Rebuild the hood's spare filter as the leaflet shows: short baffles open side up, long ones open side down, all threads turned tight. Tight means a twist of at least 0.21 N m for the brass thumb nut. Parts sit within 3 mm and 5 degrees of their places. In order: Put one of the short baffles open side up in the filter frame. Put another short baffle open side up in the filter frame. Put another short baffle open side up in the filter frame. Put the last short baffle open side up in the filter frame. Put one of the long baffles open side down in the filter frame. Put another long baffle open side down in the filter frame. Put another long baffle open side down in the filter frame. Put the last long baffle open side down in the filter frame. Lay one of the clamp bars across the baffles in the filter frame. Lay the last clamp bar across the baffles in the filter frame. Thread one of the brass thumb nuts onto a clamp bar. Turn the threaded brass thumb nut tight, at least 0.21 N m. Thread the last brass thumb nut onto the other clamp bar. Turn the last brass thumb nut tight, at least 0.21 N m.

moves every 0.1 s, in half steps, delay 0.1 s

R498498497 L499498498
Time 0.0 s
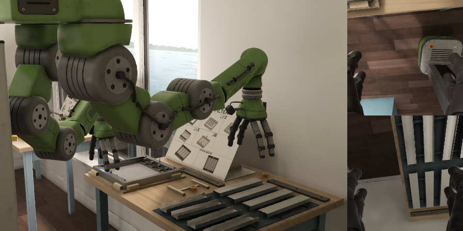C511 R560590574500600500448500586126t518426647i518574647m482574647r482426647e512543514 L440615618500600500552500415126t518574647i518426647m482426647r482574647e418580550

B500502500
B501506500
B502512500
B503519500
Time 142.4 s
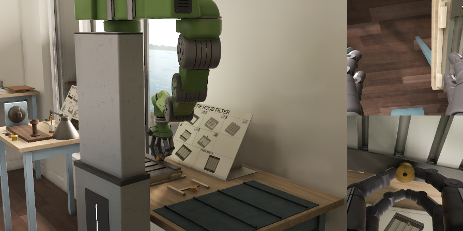C511 R488642721500600500438500579020t518482646i518518646m482505641r482495641e506576645 L430619756500600500549500413126t518574647i518426647m482426647r482574647e448578684

R508498482500612500500
R505498484500606500500
R503498489500566500500
R503498496500524500500
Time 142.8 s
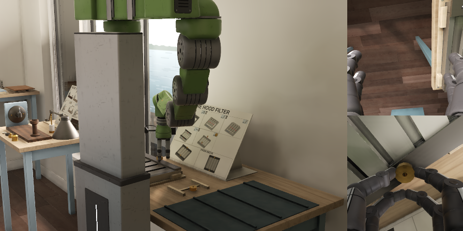C511 R489642718500600500511500599020t518482646i518518646m482505641r482495641e507579642 L430619756500600500549500413126t518574647i518426647m482426647r482574647e448578684

R503498498
hold
Rt500519492i501474488m500486493r500514493
R503498498502494499500t500507498i500491497m500495498r500505498
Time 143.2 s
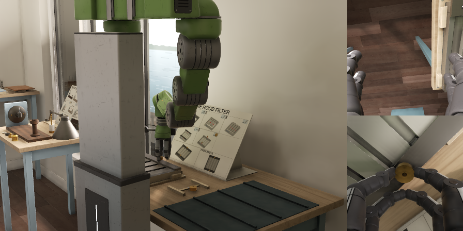C511 R489642718500600500516500599020t518481646i518518646m482505641r482495641e507579642 L430619756500600500549500413126t518574647i518426647m482426647r482574647e448578684

R503498501502486499500t500499500i500501500m500501500r500499500
R504498503500476500500t500499500m500501500
R504498503499466498500t500499500i500502500m500502500r500499500
R501498506499438498500t500499500i500502500m500502500r500498500
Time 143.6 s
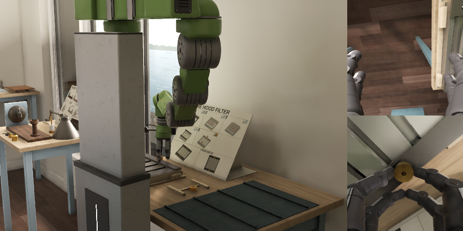C511 R489642719500600500500500600025t519478647i518520646m482507642r482493642e507578643 L430619756500600500549500413126t518574647i518426647m482426647r482574647e448578684

R497498511500408500500t500495499i500506500m500508501r500492501
R493498513500392500500t500495499m500512503r500487503
R490498510500390500500i500505501m500513504r500486504
R486498508500392500500t499500500i500502500m500511503r500489503
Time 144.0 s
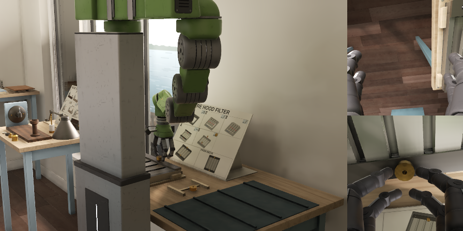C511 R488642722500600500432500573036t519473646i518525646m482518644r482482644e506574646 L430619756500600500549500413126t518574647i518426647m482426647r482574647e448578684

R485498506500392500500t500501500m500507502r500493502
R486498503500392500500
R484498500502390499500m500502501
R482498496502392499500i500500501
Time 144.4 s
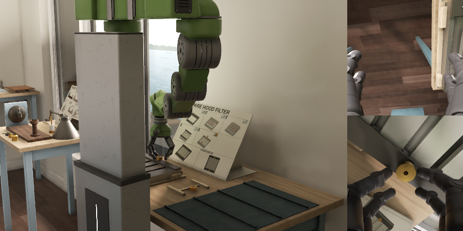C511 R485642723500600500400500501035t519474646i518525646m482524646r482476646e504571648 L430619756500600500549500413126t518574647i518426647m482426647r482574647e448578684

R483498491500392500500m500501500
R485498490500392500500m500501500r500499500
R488498486500390500500
R490500483500390500500
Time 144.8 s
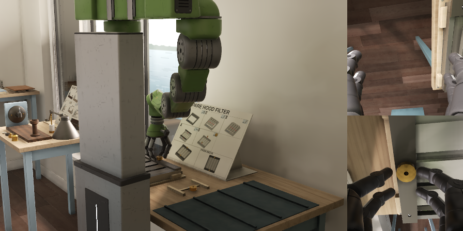C511 R481642722500600500431500428036t519474646i518526647m482525646r482475646e503571647 L430619756500600500549500413126t518574647i518426647m482426647r482574647e448578684

R490498483500392500500
R494498481500392500500
R498498480500392500500
R503498480500392500500
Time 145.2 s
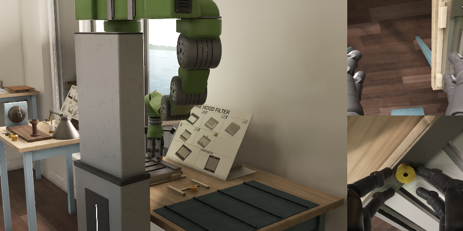C511 R480642718500600500505500400036t519474646i518526647m482525646r482475646e503573644 L430619756500600500549500413126t518574647i518426647m482426647r482574647e448578684

R505498481501390497500
R508500482501390497500e504512486
R510500485500392500500e506510490
R514500488500392500500e507508492
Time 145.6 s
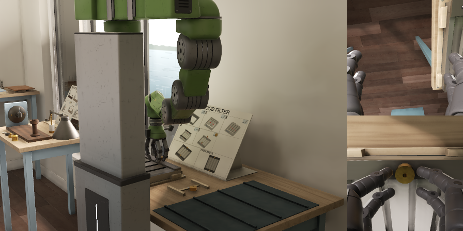C511 R482642715500600501576500435036t519474646i518526647m482525646r482475646e504576641 L430619756500600500549500413126t518574647i518426647m482426647r482574647e448578684

R515498489500398500500
R510498492499436498500
hold
hold
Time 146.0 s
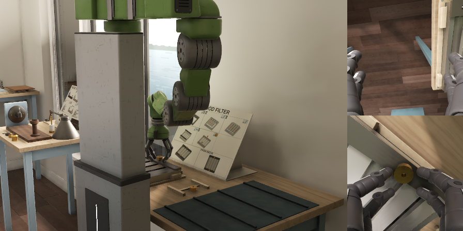C511 R484642714501600500598500479036t519474646i518526647m482525646r482475646e505576639 L430619756500600500549500413126t518574647i518426647m482426647r482574647e448578684

hold
hold
hold
R501500497501506502500t500505500i500494499m500495500r500505500
R498500497501514502500t500510500i500488499m500489500r500510500
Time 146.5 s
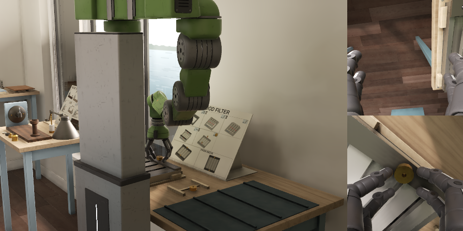C511 R484642714500600501597500477034t519475646i518525647m482525646r482475646e505576639 L430619756500600500549500413126t518574647i518426647m482426647r482574647e448578684

R496498497500522500500t500511500m500489500r500511500
R496498500500534500500t500503499i500493498m500494498r500506498
R492498502500566500500t500510495i500483493m500486493r500513494
R488498507500600500500t500518491i500473486m500478488r500522488
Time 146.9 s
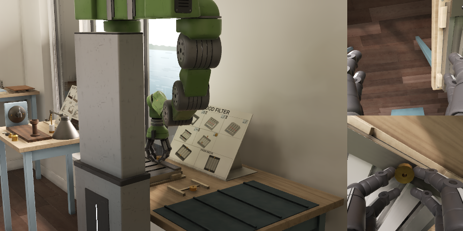C511 R482642714500600500586500449023t518479646i518518646m482513644r482486644e504576640 L430619756500600500549500413126t518574647i518426647m482426647r482574647e448578684

R488498511500616500500t500523489i500469483m500475486r500524486
R490496515500620500500m500484491r500517491
R494496517502620499500t500525489i500466482m500482490r500519490
R498496517503620501500m500482491r500518491
